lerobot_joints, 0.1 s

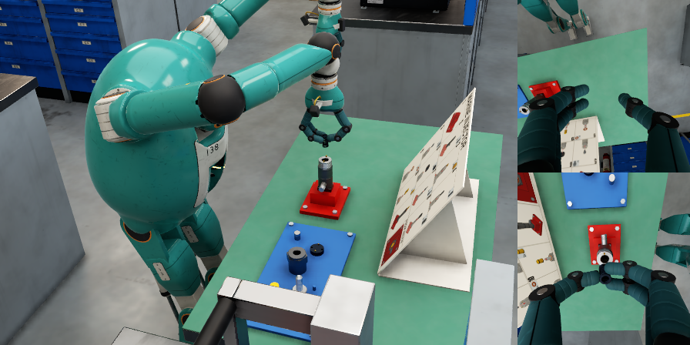R joints 114 44 -82 90 -70 89 69, 454 -43 1084, 1 -1 -100, -100 -1 -1, 5, tips 0 -13 129, 12 9 131, -12 9 131. L joints 122 78 -88 109 -60 94 130, 394 232 1156, 0 -1 -100, 25 97 -1, 42, tips 0 30 146, 12 -29 147, -12 -30 147. Torso joints 482. Base. Camera 787 -1260 1849, -32 76 -56, 94 34 -7
{"right_j1.pos": 113.8, "right_j2.pos": 43.7, "right_j3.pos": -82.1, "right_j4.pos": 90.4, "right_j5.pos": -70.2, "right_j6.pos": 89.1, "right_j7.pos": 69.5, "right_grip.pos": 4, "right_thumb_x.pos": 0.0, "right_thumb_y.pos": -12.7, "right_thumb_z.pos": 129.1, "right_index_x.pos": 11.5, "right_index_y.pos": 9.1, "right_index_z.pos": 130.8, "right_middle_x.pos": -11.5, "right_middle_y.pos": 9.4, "right_middle_z.pos": 130.6, "left_j1.pos": 122.4, "left_j2.pos": 78.5, "left_j3.pos": -88.1, "left_j4.pos": 108.6, "left_j5.pos": -60.4, "left_j6.pos": 93.9, "left_j7.pos": 130.3, "left_grip.pos": 33, "left_thumb_x.pos": 0.0, "left_thumb_y.pos": 30.0, "left_thumb_z.pos": 145.8, "left_index_x.pos": 11.5, "left_index_y.pos": -28.7, "left_index_z.pos": 146.6, "left_middle_x.pos": -11.5, "left_middle_y.pos": -29.8, "left_middle_z.pos": 147.1, "t1.pos": 482.1, "forward.pos": 0.0, "left.pos": 0.0, "turn_left.pos": 0.0}

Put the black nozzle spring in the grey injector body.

{"right_j1.pos": 112.7, "right_j2.pos": 43.7, "right_j3.pos": -82.6, "right_j4.pos": 91.4, "right_j5.pos": -71.2, "right_j6.pos": 87.9, "right_j7.pos": 69.6, "right_grip.pos": 0, "right_thumb_x.pos": 0.0, "right_thumb_y.pos": -10.1, "right_thumb_z.pos": 128.1, "right_index_x.pos": 11.5, "right_index_y.pos": 6.3, "right_index_z.pos": 129.5, "right_middle_x.pos": -11.5, "right_middle_y.pos": 6.9, "right_middle_z.pos": 129.3, "left_j1.pos": 122.3, "left_j2.pos": 78.4, "left_j3.pos": -88.1, "left_j4.pos": 108.6, "left_j5.pos": -60.4, "left_j6.pos": 93.9, "left_j7.pos": 130.3, "left_grip.pos": 33, "left_thumb_x.pos": 0.0, "left_thumb_y.pos": 30.0, "left_thumb_z.pos": 145.9, "left_index_x.pos": 11.5, "left_index_y.pos": -28.5, "left_index_z.pos": 146.6, "left_middle_x.pos": -11.5, "left_middle_y.pos": -30.2, "left_middle_z.pos": 147.0, "t1.pos": 482.1, "forward.pos": -0.1, "left.pos": -0.1, "turn_left.pos": 0.0}
